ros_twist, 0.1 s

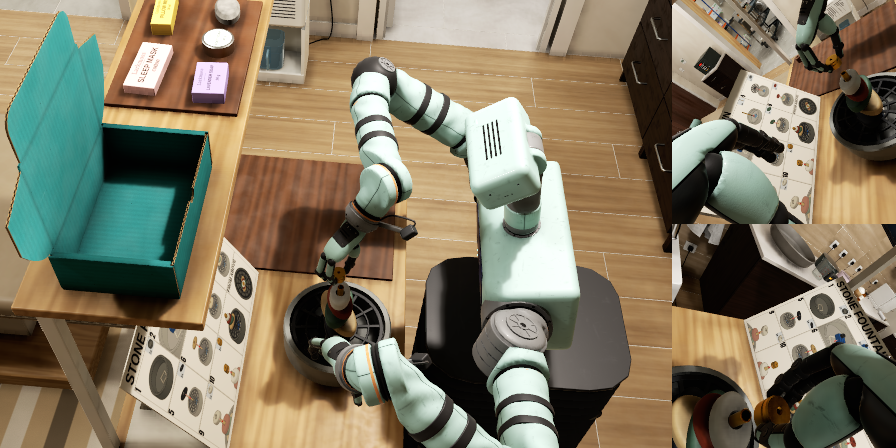R 393 105 231, 0 -1 -100, 78 62 0, 19, tips 13 23 104, 21 54 105, 6 54 105. L 380 352 311, 0 0 -100, -65 76 0, 81, tips 13 10 103, 18 -89 104, 3 -90 105. Base. Camera 389 893 1345, 1 -63 -78, -100 -7 4

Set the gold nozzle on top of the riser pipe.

right_twist: {linear: {x: -0.016, y: 0.022, z: -0.034}, angular: {x: 0.03, y: -0.02, z: 0.08}}
right_gripper: {position: 0.004}
right_thumb: {thumb_x: 0.000, thumb_y: 0.000, thumb_z: 0.000}
right_index: {index_x: 0.000, index_y: 0.000, index_z: 0.000}
right_middle: {middle_x: 0.000, middle_y: 0.000, middle_z: 0.000}
left_twist: {linear: {x: 0.000, y: 0.000, z: 0.000}, angular: {x: 0.00, y: 0.00, z: 0.00}}
left_gripper: {position: 0.081}
left_thumb: {thumb_x: 0.000, thumb_y: 0.000, thumb_z: 0.000}
left_index: {index_x: 0.000, index_y: 0.000, index_z: 0.000}
left_middle: {middle_x: 0.000, middle_y: 0.000, middle_z: 0.000}
cmd_vel: {linear: {x: 0.000, y: 0.000}, angular: {z: 0.00}}
